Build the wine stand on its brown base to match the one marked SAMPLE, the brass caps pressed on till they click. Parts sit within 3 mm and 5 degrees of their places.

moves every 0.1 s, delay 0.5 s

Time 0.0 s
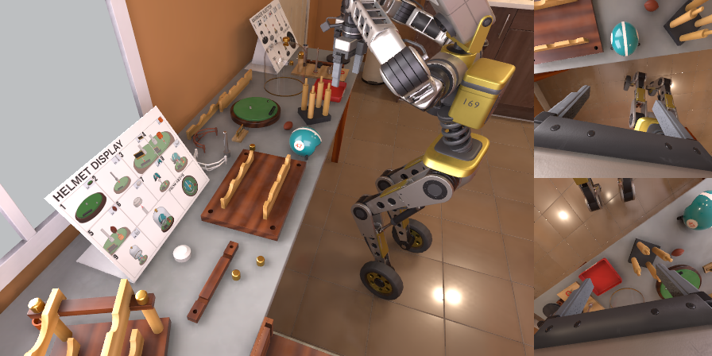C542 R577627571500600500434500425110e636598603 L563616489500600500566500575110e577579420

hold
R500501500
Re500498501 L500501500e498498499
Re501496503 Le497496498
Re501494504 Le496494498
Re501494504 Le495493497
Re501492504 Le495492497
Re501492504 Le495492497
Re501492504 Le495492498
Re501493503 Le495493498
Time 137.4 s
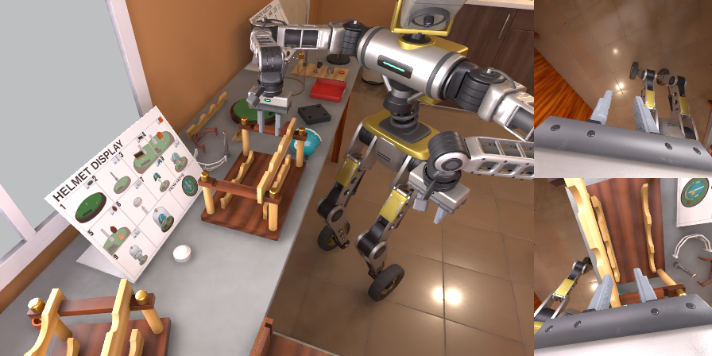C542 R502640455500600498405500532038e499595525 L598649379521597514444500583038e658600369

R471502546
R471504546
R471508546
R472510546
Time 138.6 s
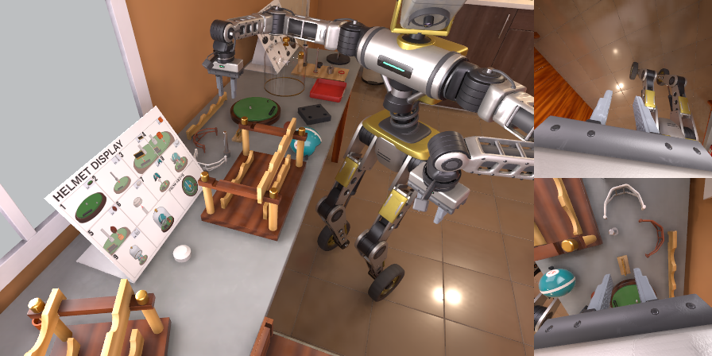C542 R466644515500600499406500533038e510599571 L598649379521597514444500583038e658600369

R475527541
R475528540e494504493
R475528539e491503488
R476527536501500501500e489508483
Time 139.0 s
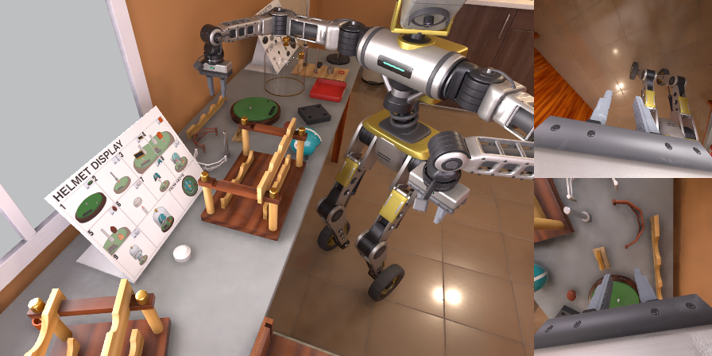C542 R455654534500600499406500534038e513601576 L598649379521597514444500583038e658600369

R483526526
R491524514
R496514505
hold
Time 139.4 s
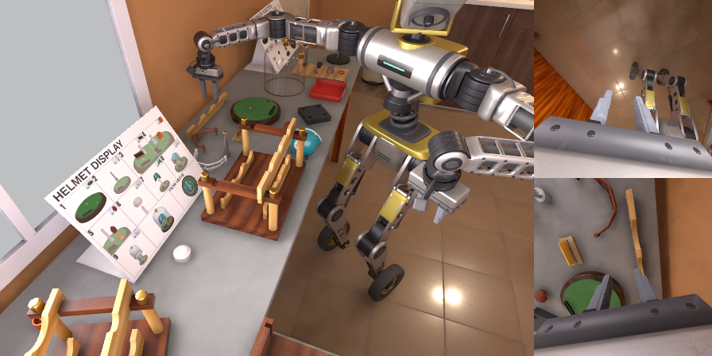C542 R444666552501600499406501534038e513603575 L598649379521597514444500583038e658600369

hold
R500500499
R500502500
R501512500
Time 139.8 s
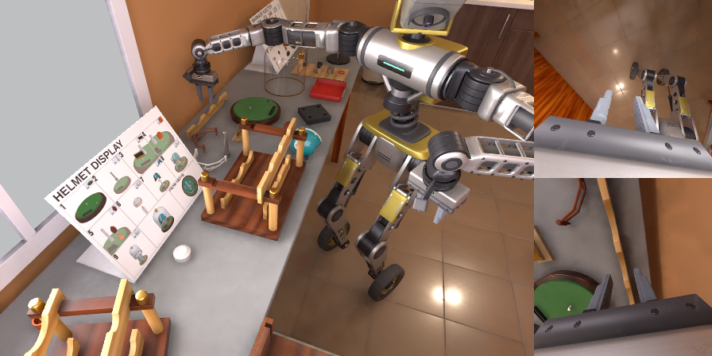C542 R438676562500600500406500534038e509607568 L598649379521597514444500583038e658600369

R501522500
R501529500
R501531500
R501526499
R500520500
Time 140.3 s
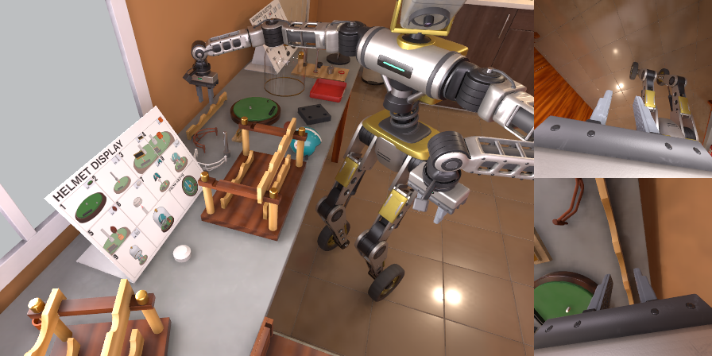C542 R438677562500600500406500534038e509608568 L598649379521597514444500583038e658600369

R500514500
R500510500
R500505501
R500502500
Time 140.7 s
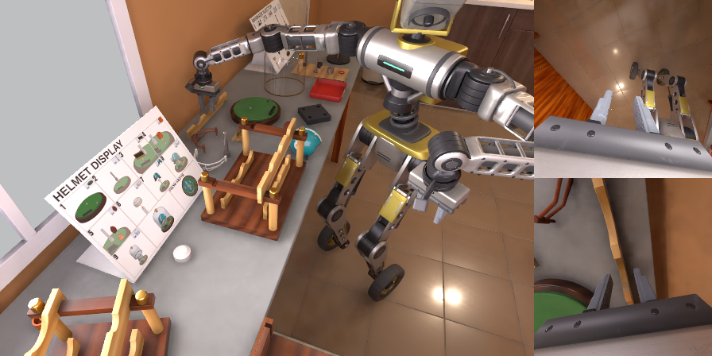C542 R439688562500600500406500534038e508613565 L598649379521597514444500583038e658600369

hold
hold
R500500500500500500462
hold
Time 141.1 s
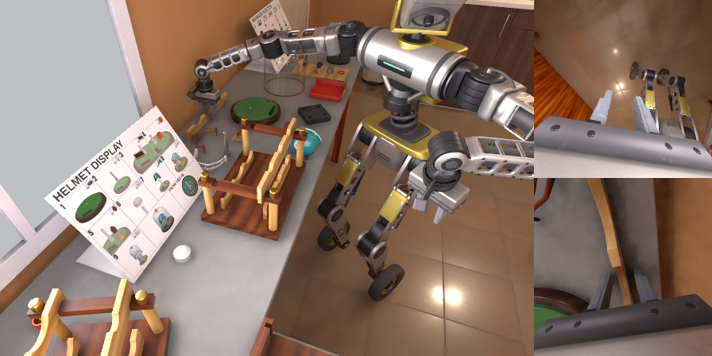C542 R439695562500600500406500534038e507616561 L598649379521597514444500583038e658600369

hold
hold
hold
hold
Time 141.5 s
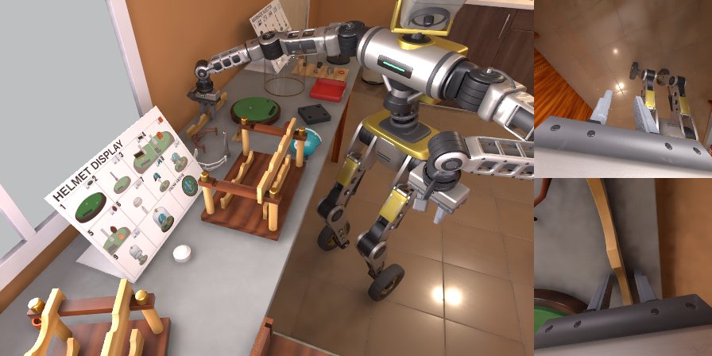C542 R439695562500600500406500534035e507617561 L598649379521597514444500583038e658600369

R500486500
R501472498
R504462490
R508459480
R511459472
R512460467
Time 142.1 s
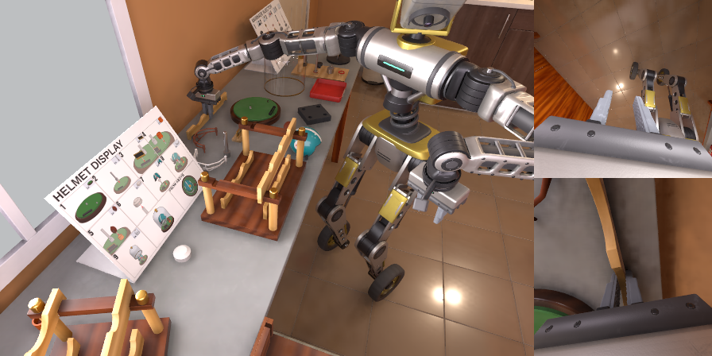C542 R439695562500600500406500534012e507617561 L598649379521597514444500583038e658600369

R513461464
R513461464499499499500
R513462464
R514464462
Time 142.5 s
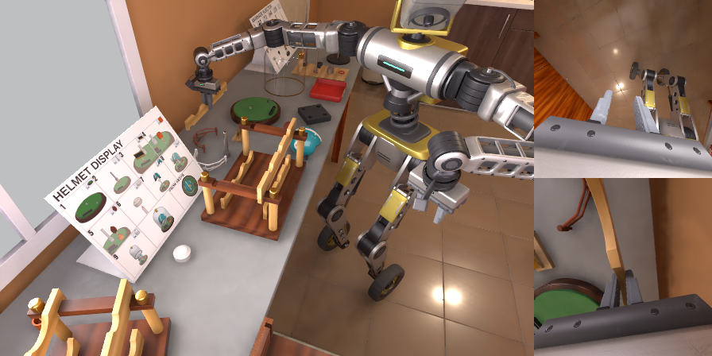C542 R441679556499600500406499534012e510609569 L598649379521597514444500583038e658600369

R514466460
R515468459e493489488 Le500500499
R515470458
R516471457
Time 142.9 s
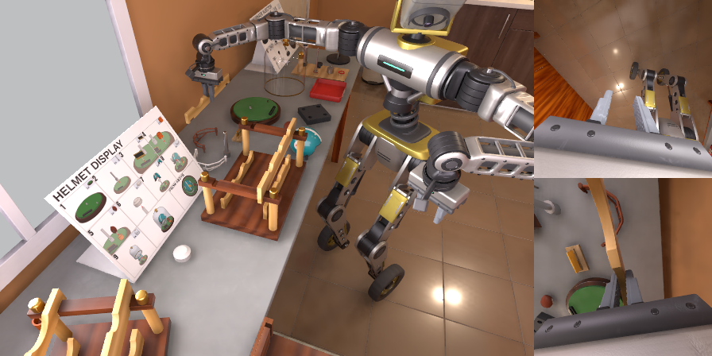C542 R446662541500600500406500534012e511603572 L598649379521597514444500583038e658600369

R517475456
R517480454
R518485451500499500500
R518490450
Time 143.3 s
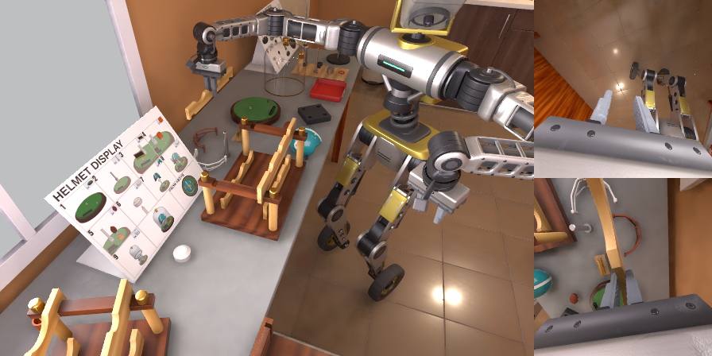C542 R452647523500600500406500534012e509600569 L598649379521597514444500583038e658600369

R518496450
R518501450e492496467
R518506450e494498467
R518509450e495500464
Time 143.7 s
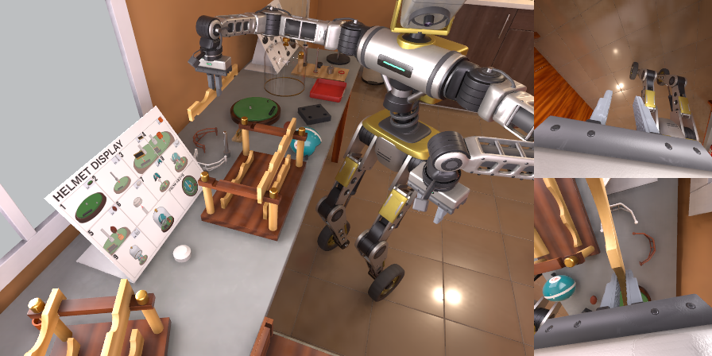C542 R459637504500600500406500534012e505596561 L598649379521597514444500583038e658600369

R518514451500499499500
R518517453
R517518456
R515518460
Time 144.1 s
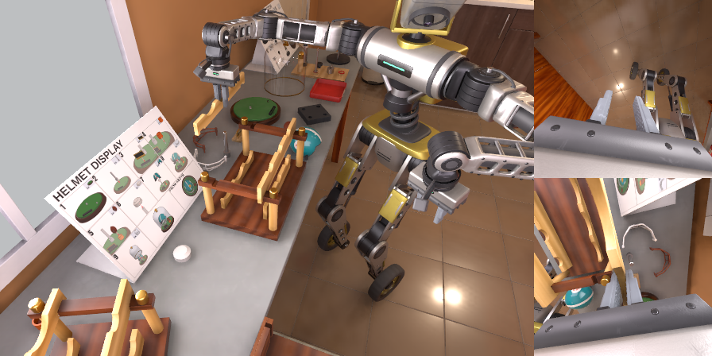C542 R467636482500600500406500533012e501595547 L598649379521597514444500583038e658600369

R509518474499500501500
R504517488
R501510497
hold
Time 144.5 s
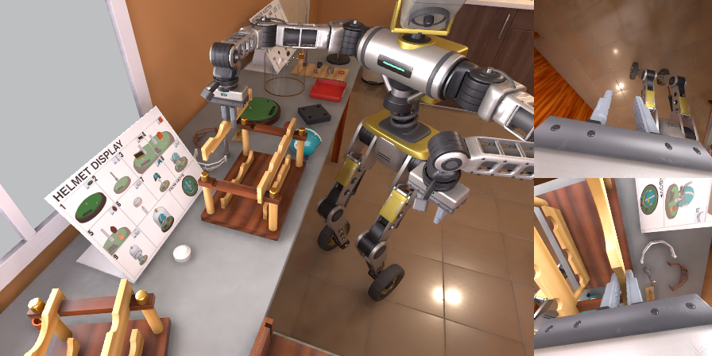C542 R475643461501600500405501532012e499596530 L598649379521597514444500583038e658600369

hold
R500500501
R500501501
R500506501501499500500
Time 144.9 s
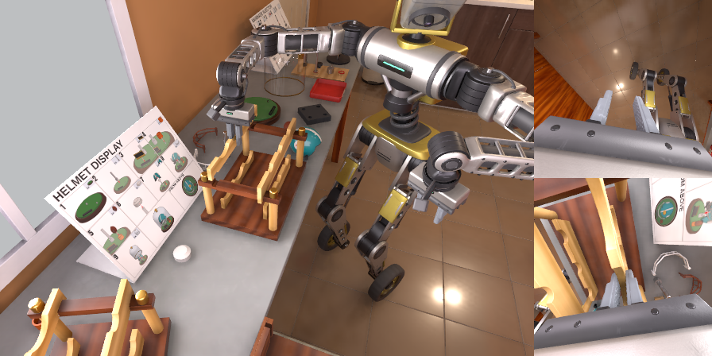C542 R478650451500600499405500532012e499599521 L598649379521597514444500583038e658600369

R500511501
R500512500
R500511500
R500510500
R500509500
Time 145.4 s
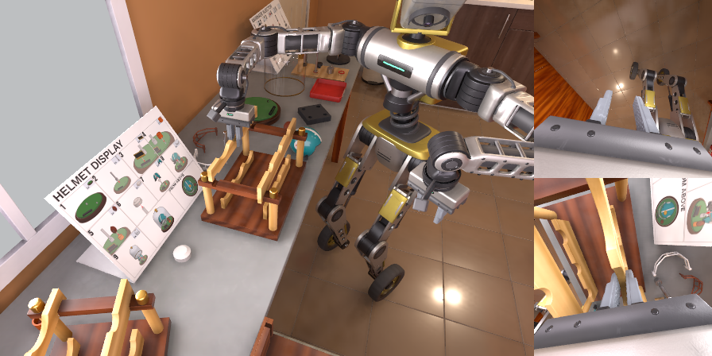C542 R478650452500600499405500532012e499600521 L598649379521597514444500583038e658600369

R500507500
R500507500
hold
hold
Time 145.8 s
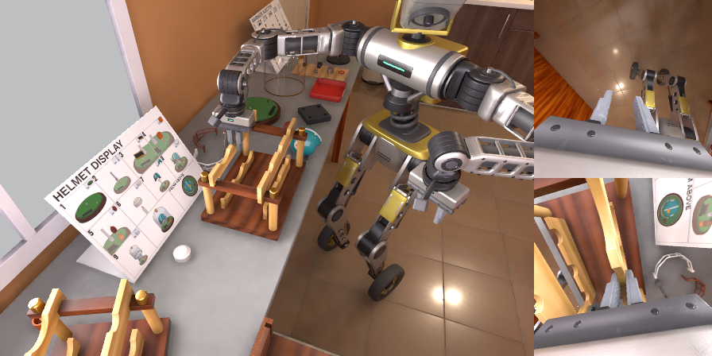C542 R478655452500600500405500531012e499602520 L598649379521597514444500583038e658600369

hold
R500500500
R500497500
R501496500
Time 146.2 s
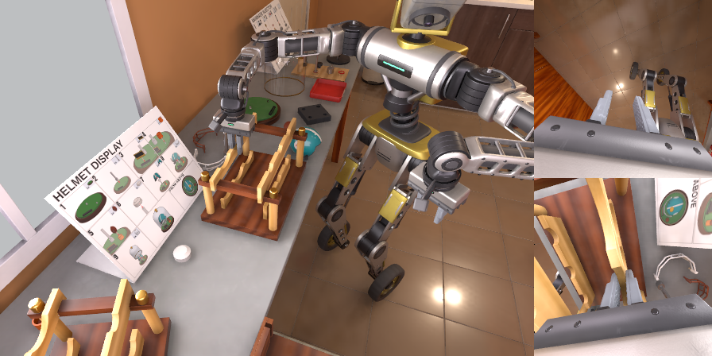C542 R478658452500600501405500531012e500603520 L598649379521597514444500583038e658600369

hold
R501498500
R500499499499500500500
R500501499
R500503500
R500504501
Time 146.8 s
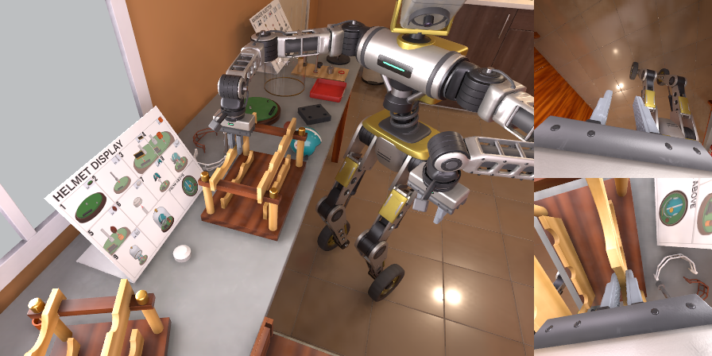C542 R478658452500600500405500531012e500603520 L598649379521597514444500583038e658600369

R500504501
R500503500
hold
R500501500500499500500
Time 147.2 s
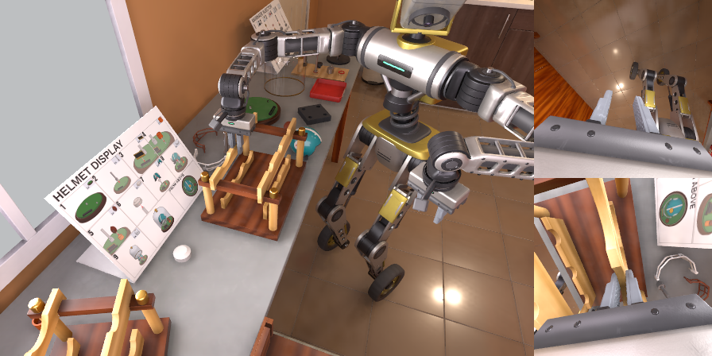C542 R478658451500600499405500532012e499603521 L598649379521597514444500583038e658600369

hold
hold
R500501500
R500502500501500500515
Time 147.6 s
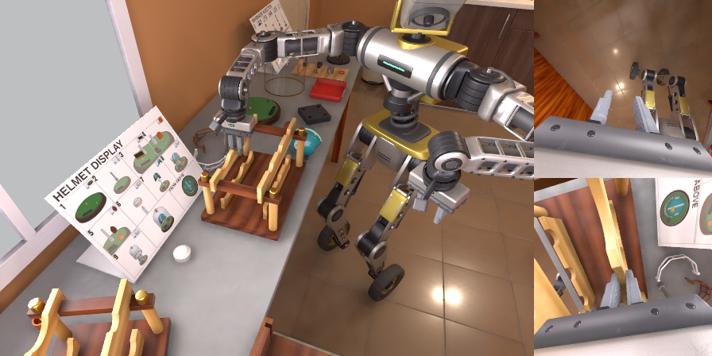C542 R478659452500600499405500532012e499604521 L598649379521597514444500583038e658600369

hold
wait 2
R501498500
R500490500
R500479501
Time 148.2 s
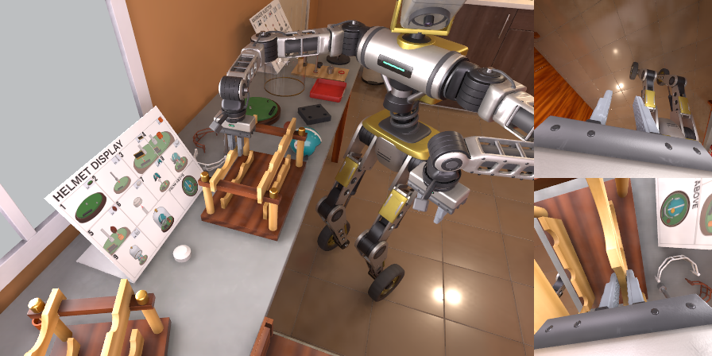C542 R478659452499600499405500532027e499604521 L598649379521597514444500583038e658600369

R501469504
R502464509
R504463517
R505464524
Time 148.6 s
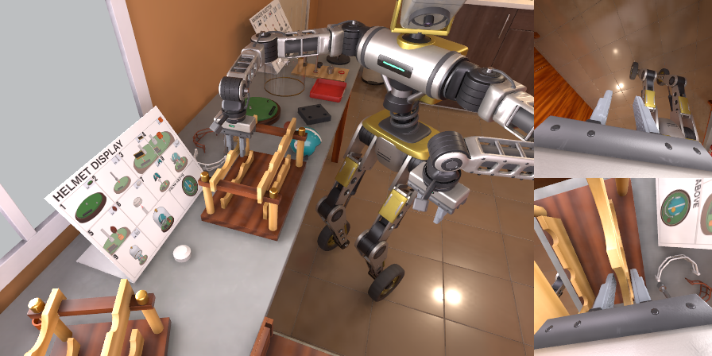C542 R479659452500600500405500532027e499604521 L598649379521597514444500583038e658600369

R506465528
R506466528
R505471524
R504479518
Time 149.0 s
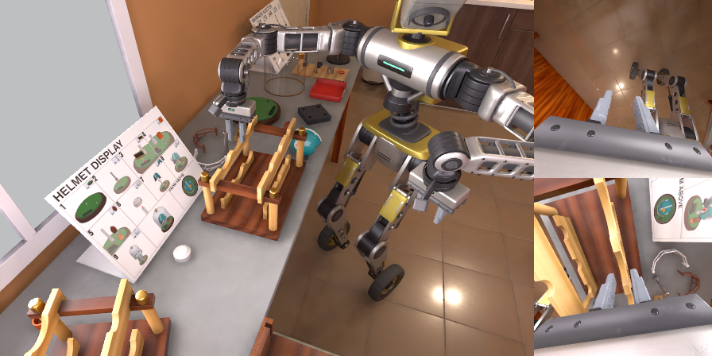C542 R479646454499600500405500532027e499599523 L598649379521597514444500583038e658600369

R502488509
hold
R500500500
hold
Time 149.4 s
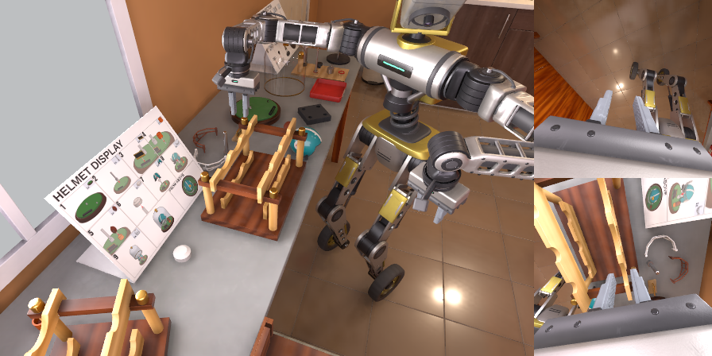C542 R482631466499600499405499532027e499593533 L598649379521597514444500583038e658600369

hold
hold
hold
hold
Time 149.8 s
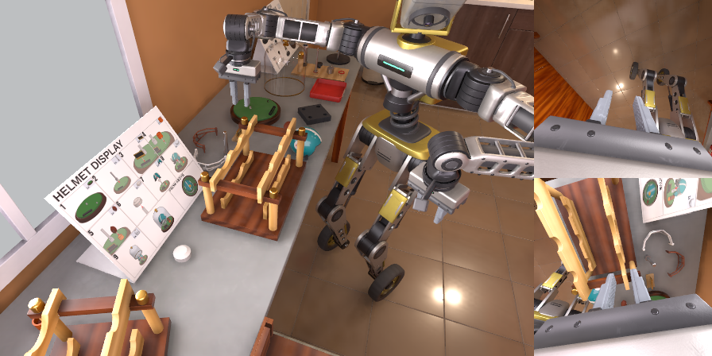C542 R482626469499600500405500532027e500591537 L598649379521597514444500583038e658600369

hold
hold
hold
hold
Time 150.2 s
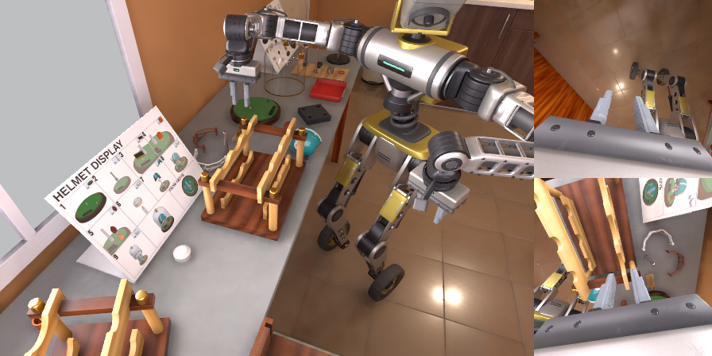C542 R482626469500600500405500532027e500591537 L598649379521597514444500583038e658600369

hold
hold
hold
hold
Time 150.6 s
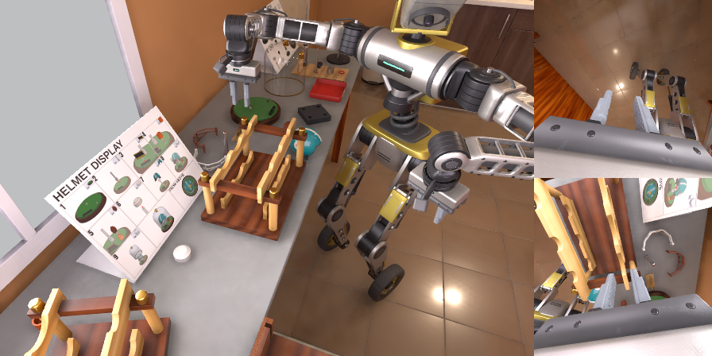C542 R482626469500600500405500532027e500591537 L598649379521597514444500583038e658600369

done
